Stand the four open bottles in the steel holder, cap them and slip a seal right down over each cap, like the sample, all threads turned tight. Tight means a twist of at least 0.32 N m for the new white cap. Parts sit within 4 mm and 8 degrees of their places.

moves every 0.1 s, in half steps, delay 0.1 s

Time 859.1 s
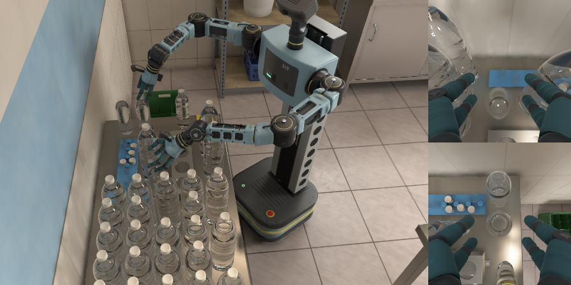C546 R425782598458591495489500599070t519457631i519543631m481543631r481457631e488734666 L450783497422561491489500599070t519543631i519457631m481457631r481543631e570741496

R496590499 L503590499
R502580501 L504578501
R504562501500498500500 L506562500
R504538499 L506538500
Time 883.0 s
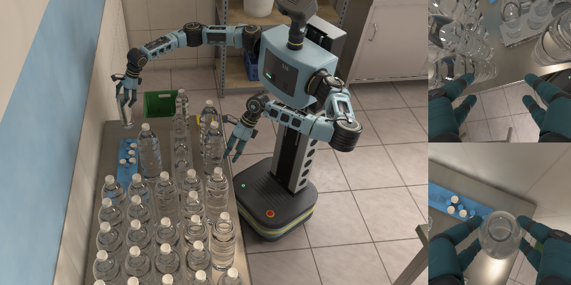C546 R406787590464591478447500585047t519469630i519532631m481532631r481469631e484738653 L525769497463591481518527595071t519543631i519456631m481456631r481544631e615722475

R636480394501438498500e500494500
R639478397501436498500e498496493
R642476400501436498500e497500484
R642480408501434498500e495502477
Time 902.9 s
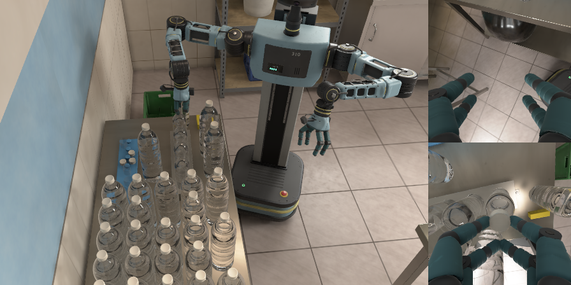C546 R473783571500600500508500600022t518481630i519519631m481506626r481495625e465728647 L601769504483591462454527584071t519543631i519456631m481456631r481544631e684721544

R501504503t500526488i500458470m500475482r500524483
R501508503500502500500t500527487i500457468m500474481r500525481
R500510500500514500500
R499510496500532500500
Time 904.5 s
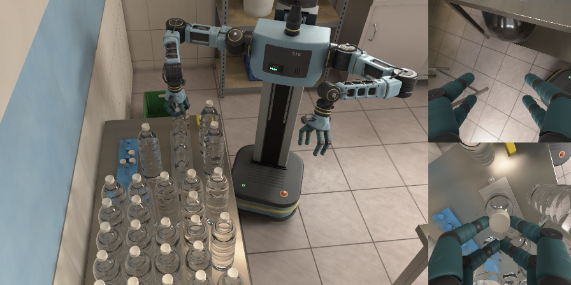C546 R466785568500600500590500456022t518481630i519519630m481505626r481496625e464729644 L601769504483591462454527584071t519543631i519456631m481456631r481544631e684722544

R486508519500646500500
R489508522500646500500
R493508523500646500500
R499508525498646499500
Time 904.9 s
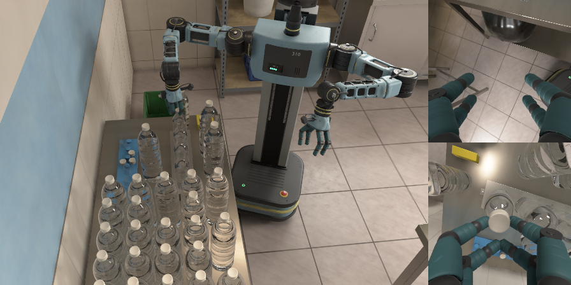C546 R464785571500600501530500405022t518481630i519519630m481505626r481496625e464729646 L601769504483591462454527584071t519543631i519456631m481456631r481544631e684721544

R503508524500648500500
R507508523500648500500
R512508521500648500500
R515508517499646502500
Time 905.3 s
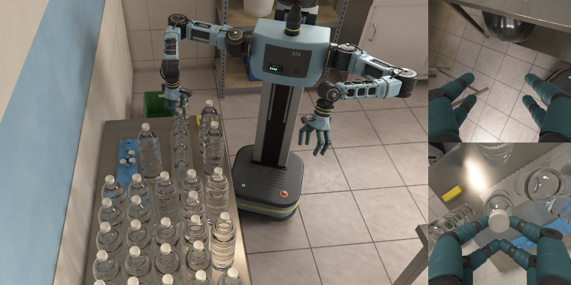C546 R465785575501600500452500413022t518481630i519519630m481505626r481496625e465727650 L601769504483591462454527584071t519543631i519456631m481456631r481544631e684721544

R521508515499646502500
R522508511502646501500e502502507
R523510505502646501500
R525510501503646499500
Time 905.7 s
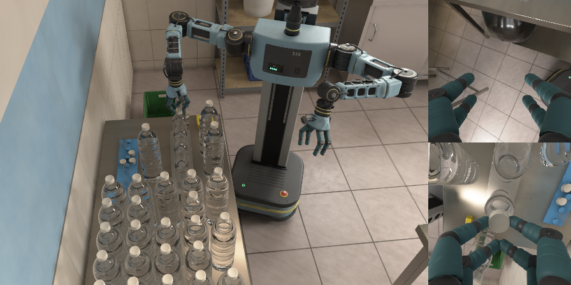C546 R467785577500600499403500475022t518481630i519519630m481505626r481496625e467726653 L601769504483591462454527584071t519543631i519456631m481456631r481544631e684721544

R524510497500646500500
R523510495501644498500i500458471
R519508491501628498500
R515508492503604499500
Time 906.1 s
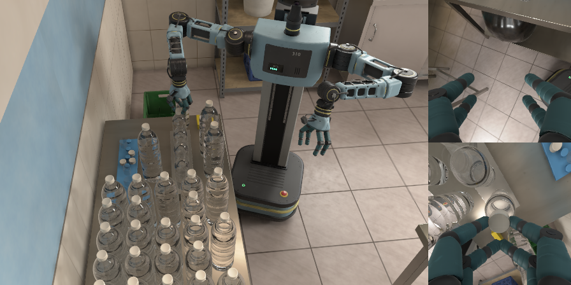C546 R471785576500600499415500552022t518481630i519519630m481505626r481496625e466726653 L601769504483591462454527584071t519543631i519456631m481456631r481544631e684721544

R511508493503568499500
hold
hold
hold
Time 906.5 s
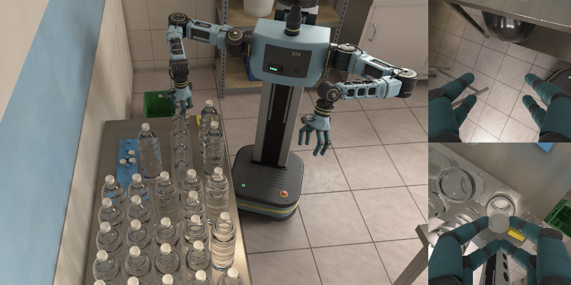C546 R472785575499600499440500580022t518481630i519519630m481505626r481496625e466727651 L601769504483591462454527584071t519543631i519456631m481456631r481544631e684721544

hold
hold
R501500503t500515495i500476489m500486492r500514492
R501492504t499500500i500501500m500499500r500499500
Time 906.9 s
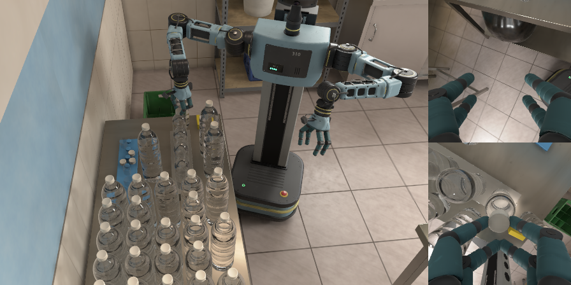C546 R472785575499600500440500580022t518481630i519519630m481505626r481495625e466727651 L601769504483591462454527584071t519543631i519456631m481456631r481544631e684721544

Rt500498500i500502500m500502500r500498500
Rt500496500i500503500m500504500r500496500
R501494503t501490500i500509500m500515502r500486502
R501494503500496500500t500489500i500511500m500518503r500482504
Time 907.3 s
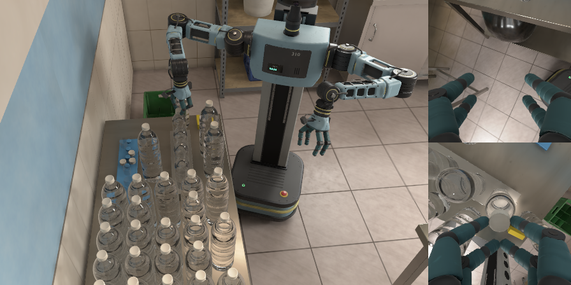C546 R472784575500600500440500580029t518477630i519522630m481508626r481492626e466727651 L601769504483591462454527584071t519543631i519456631m481456631r481544631e684721544

R499496504500474500500t500494501i500509501m500517504r500482505
R496498507500448500500i500503501m500512503r500487504
R491498510500412500500m500507502r500492502
R486498512500386500500i500498500m500505501e503502511
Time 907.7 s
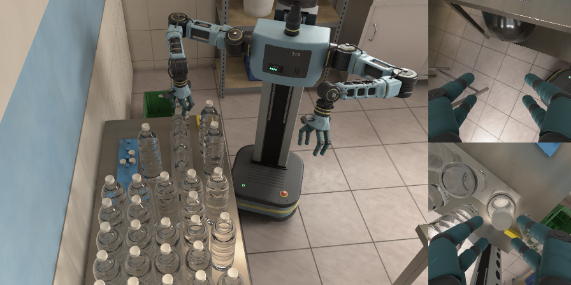C546 R472784576500600500428500569046t518470631i519531631m481526630r481474631e466726652 L601769504483591462454527584071t519543631i519456631m481456631r481544631e684721544

R482498509500368500500i500499500e502502507
R479500506498360499500e501504503
R479500502500358500500r500499500e499502502
R480500498499356502500e498506499
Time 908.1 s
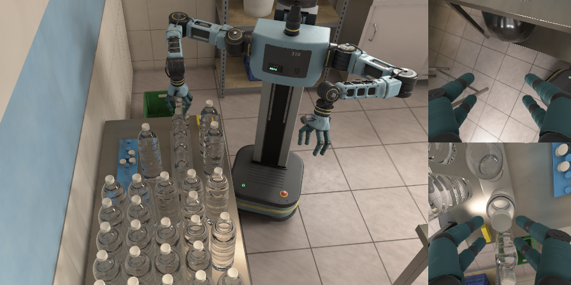C546 R469784577500600500401500514044t518470631i519530631m481529631r481471631e467726653 L601769504483591462454527584071t519543631i519456631m481456631r481544631e684721544

R481498494499356502500
R482498490500356500500
R485498487500356500500
R488500484500356500500
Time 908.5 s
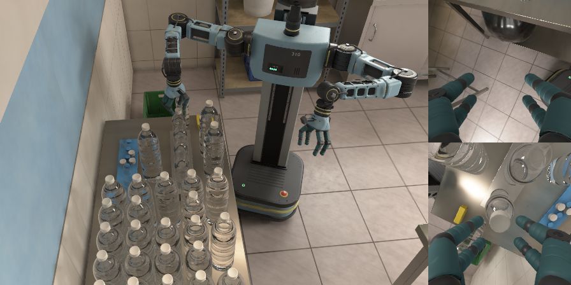C546 R465784575500600500428500431044t518470631i519530631m481530631r481470631e466727652 L601769504483591462454527584071t519543631i519456631m481456631r481544631e684722544

R493500481500356500500
R498500479500358500500
R503498478498358499500
R507498479498358499500
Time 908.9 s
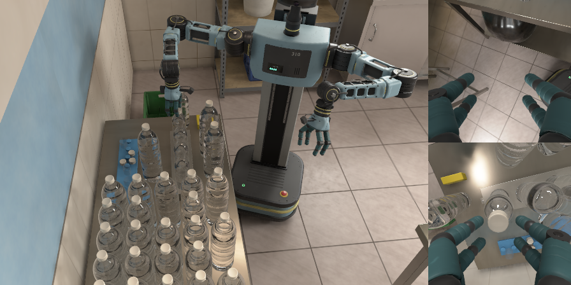C546 R464784572500600500499500400044t518470631i519530631m481530631r481470631e465728649 L601769504483591462454527584071t519543631i519456631m481456631r481544631e684721544

R510498480497356501500
R514498483499360502500
R514498488499376502500
R515498492500400500500
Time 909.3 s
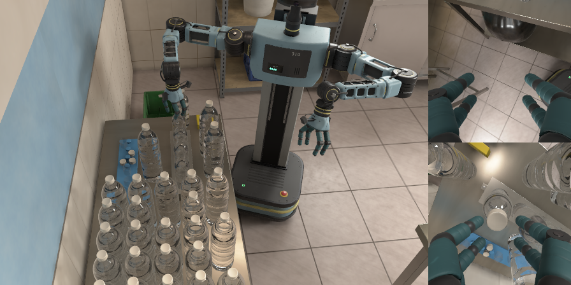C546 R465784569500600500571500429044t518470631i519530631m481530631r481470631e464729646 L601769504483591462454527584071t519543631i519456631m481456631r481544631e684721544

R510498495500436500500
R507500498500466500500
hold
hold
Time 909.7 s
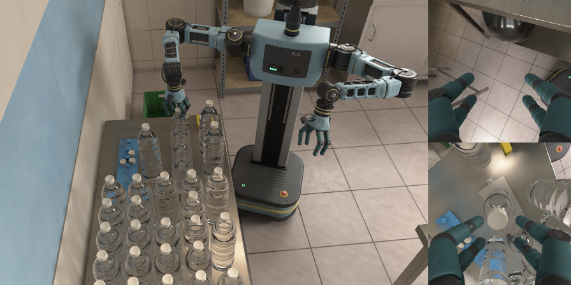C546 R466784568500600500591500458044t518470631i519530631m481530631r481470631e464729644 L601769504483591462454527584071t519543631i519456631m481456631r481544631e684721544

hold
R501498503
R501498504t500512500i500488500m500488500r500512500
R498498506
R498498506t500513500i500488500m500488500r500512500
Rt500503499i500497499m500497499r500503499
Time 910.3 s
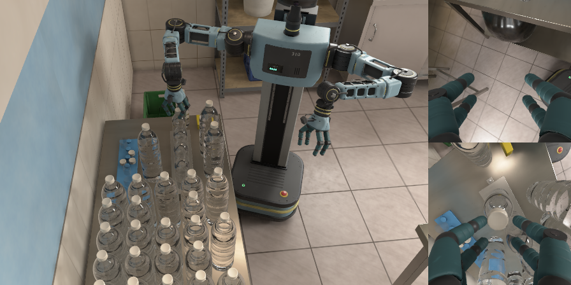C546 R466784568500600500591500460030t518478632i519523631m481523631r481477631e464729645 L601769504483591462454527584071t519543631i519456631m481456631r481544631e684721544

Rt500513494i500480492m500482492r500518492
R501498503t500523487i500464479m500468481r500532481
Rt500529484i500457472m500463474r500538474
Rt500527485m500475482r500526482
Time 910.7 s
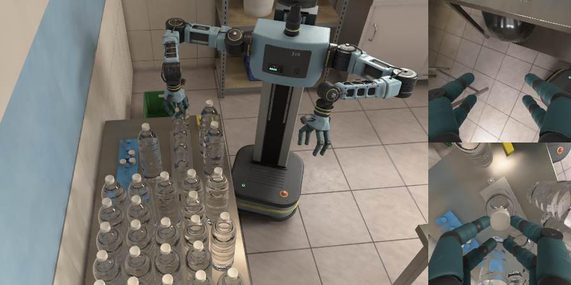C546 R466784568500600500591500460023t518481630i519521631m481507626r481494626e464729645 L601769504483591462454527584071t519543631i519456631m481456631r481544631e684722544

R501496503t500530484i500456470m500474481r500527481
R501502503m500474482
R501506503500508500500
R499510504499524502500
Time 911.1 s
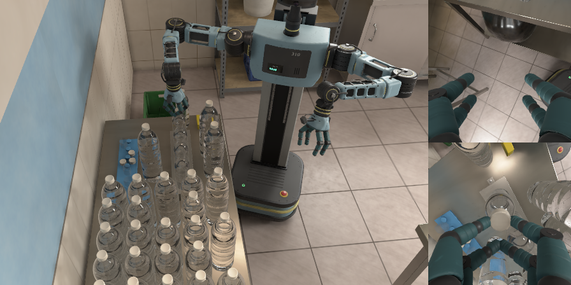C546 R466784568500600500591500460022t518482630i519520630m481505625r481496625e464729645 L601769504483591462454527584071t519543631i519456631m481456631r481544631e684721544

R496512507499550502500
R491512510500580500500
R489512513500608500500
R488512519500630500500e502500513
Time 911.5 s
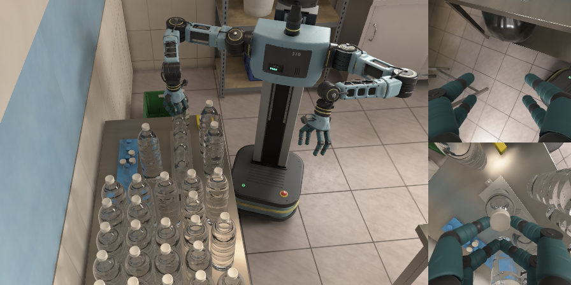C546 R465785569500600500580500441021t518482630i519520630m481505625r481496625e464729646 L601769504483591462454527584071t519543631i519456631m481456631r481544631e684721544

R488514524500642500500e505500518
R490518526500648500500
R493520529500650500500
R497522529502652501500
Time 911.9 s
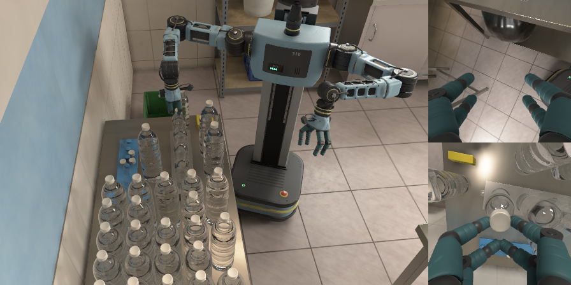C546 R463785572500600500519499402021t518482629i519520630m481505625r481496625e465728649 L601769504483591462454527584071t519543631i519456631m481456631r481544631e684721544

R500524527502652501500
R505524525502652501500
R508524521502652501500
R514524517502650501500
